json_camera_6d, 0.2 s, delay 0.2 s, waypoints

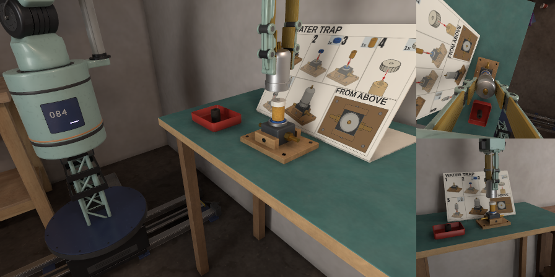R 160 -177 604, 7 90 44, -77 33 -54, 53. Camera 330, -9 -90 -43
{"arm": {"position": [0.160, -0.177, 0.604], "rotation": [0.629, 0.301, -0.717, -0.774, 0.327, -0.542], "gripper": 0.053}}

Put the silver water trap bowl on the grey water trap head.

{"arm": {"position": [0.164, -0.160, 0.612], "rotation": [0.717, 0.243, -0.653, -0.691, 0.368, -0.622], "gripper": 0.043}}
